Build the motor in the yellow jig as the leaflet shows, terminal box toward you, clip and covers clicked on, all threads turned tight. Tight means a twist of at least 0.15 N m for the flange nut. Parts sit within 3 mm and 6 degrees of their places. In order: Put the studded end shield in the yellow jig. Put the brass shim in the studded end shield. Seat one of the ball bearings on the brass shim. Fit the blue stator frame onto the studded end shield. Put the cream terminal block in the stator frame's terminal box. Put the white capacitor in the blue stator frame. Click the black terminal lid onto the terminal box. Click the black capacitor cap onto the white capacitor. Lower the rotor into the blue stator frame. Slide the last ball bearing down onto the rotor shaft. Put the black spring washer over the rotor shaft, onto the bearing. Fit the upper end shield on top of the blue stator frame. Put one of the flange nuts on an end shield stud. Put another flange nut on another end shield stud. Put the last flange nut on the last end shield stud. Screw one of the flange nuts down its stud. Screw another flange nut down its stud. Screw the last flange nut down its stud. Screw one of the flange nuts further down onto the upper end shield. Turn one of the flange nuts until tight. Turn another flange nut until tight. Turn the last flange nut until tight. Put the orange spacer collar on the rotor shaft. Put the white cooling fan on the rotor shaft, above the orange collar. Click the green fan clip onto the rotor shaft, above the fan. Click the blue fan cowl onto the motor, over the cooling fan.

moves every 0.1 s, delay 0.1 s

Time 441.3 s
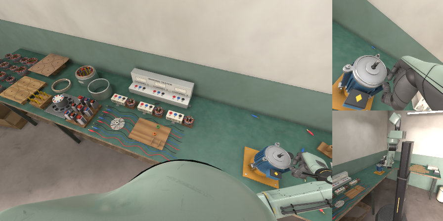C554 R653686297503600503551496586006t522538629i524575631m508553589r487548579e558649252 E519554

hold
R499499500500500500500
Rt500501500i500498500
Rt500505500i500495500
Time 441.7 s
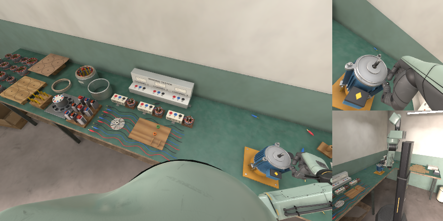C554 R653686297502600504548495587006t522538629i524575631m508553589r487548579e559649252 E519554

hold
Ri500495500
Rt500498500i500495500
Ri500495500
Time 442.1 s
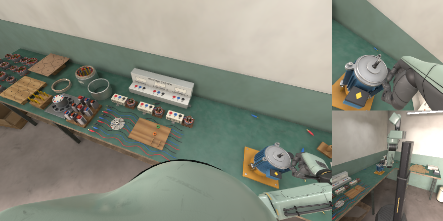C554 R653686297502600504548495587000t522542629i524570631m508553589r487548579e559649252 E519554

Rt501504497i501495497
Rt502517491i503486490m500500497r500501497
R500500500499501500500t504527484i505478483m500500496r500500496
R500500500500507500500t505529481i505475481
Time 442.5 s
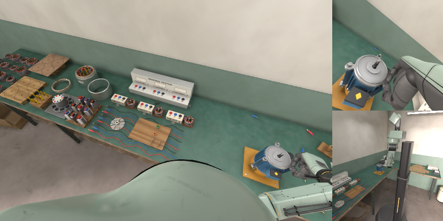C554 R653686297502600504548495587000t522542628i526566630m508553589r487548579e559649252 E519554

R499500500500514500500t505529481i504474481m500500496r500500497
R500500500500517500500t506530481m500500496r500500497
R500501499500517500500m500500496r500500497
R500501499500517500500t507530480i506474479m500500496r500500497
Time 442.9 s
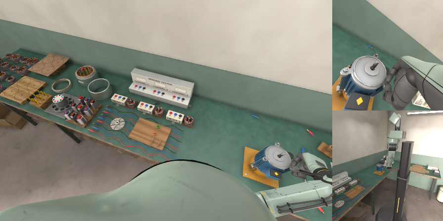C554 R653686297503600503563496578000t520543629i525566631m508553583r487549574e555651252 E519554

R500502499500517500500m500500496r500501497
R500502499500517500500
R500502499500518500500m500500497r500501497
R500502499500518501500
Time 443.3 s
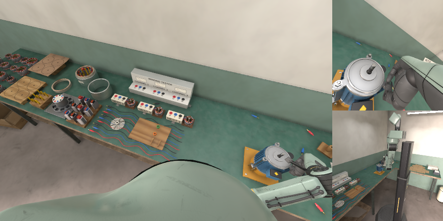C554 R653685296504600503580495559000t520543629i525566631m508553578r487549570e550654254 E519554

R500502499499517501500m500501498r499501498
R500502499499517500500
R500502499500516500500t508530479r500502499
R500502499500510500500
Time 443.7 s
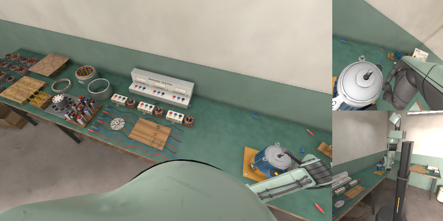C554 R653685296504600502593496536000t520543629i525566631m508554576r486550568e546656256 E519554

hold
hold
R500502498t506523485i504479485
R500503498499501501500t502509496i501492496
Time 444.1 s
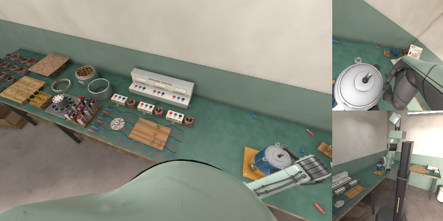C554 R653685296504600502596495528000t520543629i525566631m508554576r487552567e545656256 E519554

R500502498t500499500i499500500
Ri500501500
R500501497t500498500i500501500
R500500497i500502500
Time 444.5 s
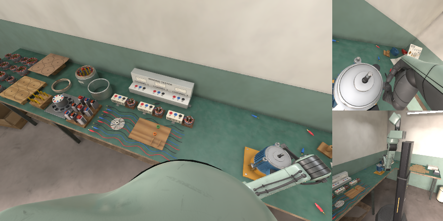C554 R653686296504600501596496527000t520542629i525567631m508554576r487552567e545656256 E519554

R501499495t500497500i500503500
R501498493t501495500i500507499m500499504r500498503
R501497493t501497500i499506499m500500507r500499506
R502498494t502499500i499503500m500500507r500499506
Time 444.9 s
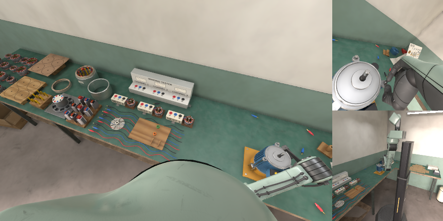C554 R653685294504600501596496527004t520539629i525571631m508554577r487551568e545656256 E519554

R502499496m500500507r500499507
Rt501501500m500499506r500499506
Rm500499505r500498505
Rm500500502r500499503
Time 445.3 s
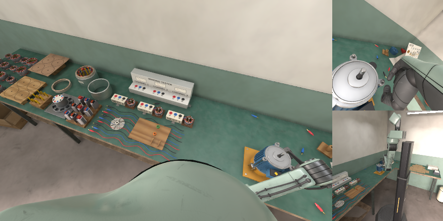C554 R654685292503600501596496527006t522538629i524574631m508553586r487549577e546656255 E519554

R499500501500498500500m500500502
R499499502500489500500
R500499503500479500500
R500499503500473500500
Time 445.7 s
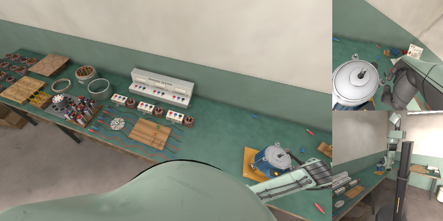C554 R654685292503600501594496534005t522539629i524574631m508552589r487548580e546656255 E519554

R500499503500471500500
R499500503501470500500
R499499504501470500500
R499500504501471500500
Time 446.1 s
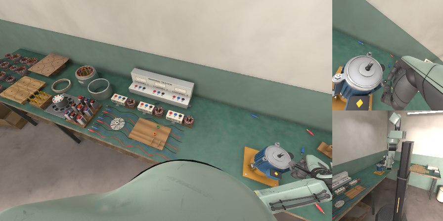C554 R653684294503600502571496570005t522539629i524574631m508552589r487548580e553653252 E519554

R500500504501471500500
R500500504500470500500
R500499503500471500500
R499502503500475500500
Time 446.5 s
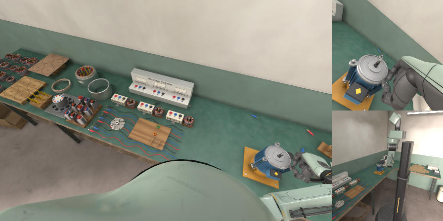C554 R653685296502600504533496594005t522539629i524574631m508552589r487548580e563646251 E519554

R499504503500480500500
R499502502500488501500
hold
R500501500500500500500
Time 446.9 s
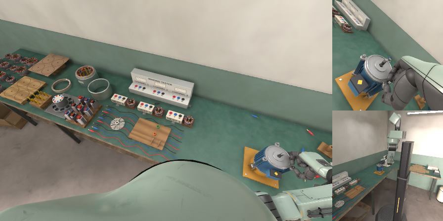C554 R653685297501600504504496600005t522539629i524574631m508552589r487548580e572639252 E519554

hold
Rt500501500i500498500
R500502499t500504500i500495500
R500503499
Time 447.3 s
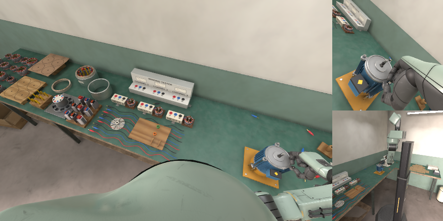C554 R653685297501600505503495600005t522539629i524574630m508552589r487548580e572639252 E519554

Rt500504500i500496501
Rt500499500i500496501
Ri500496501
R500502501500500501500t500500499i500500499
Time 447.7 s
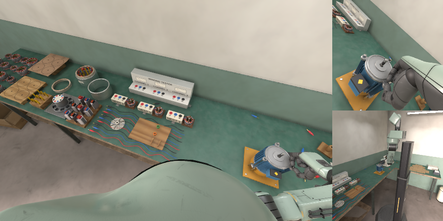C554 R653686297501600505504495600000t522542629i524568631m508552589r487548580e572639252 E519554

R500501500t502513494i502490494m500500498r500500498
R500501499500502500500t503524487i504481487m500499496r500500496
R500501499500508500500t505530481i506475481
R500501500500515500500t505529481m500500496r500500496
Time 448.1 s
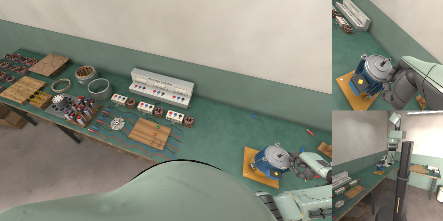C554 R653686297500600505505495600000t522543628i525567630m508552588r487548578e572639252 E519554

R500501500500518500500t505529480i506473480m500500496r500500497
R500502500500519500500m500500496r500500497
R500502499500519500500m500500496r500501497
R500502499500519500500
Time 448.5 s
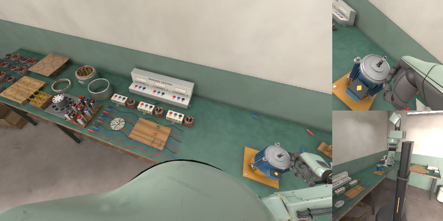C554 R653686297501600505529495596000t520543629i525567630m508552582r487548573e565645252 E519554

R500503499500519500500t507529480m500500496r500501497
R500502499500519500500
R500502499499520500500m500501497r500501497
R500503499499520500500
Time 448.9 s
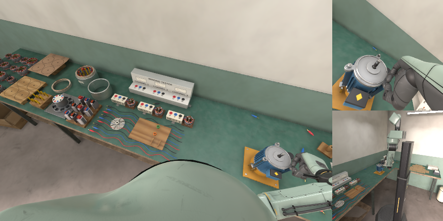C554 R653686297502600504554495584000t520544629i525567631m508552578r487550570e557650252 E519554

R500503499500519500500
R500503499500519500500m500501499r499501499
R500503499500520500500
R500503498500520500500
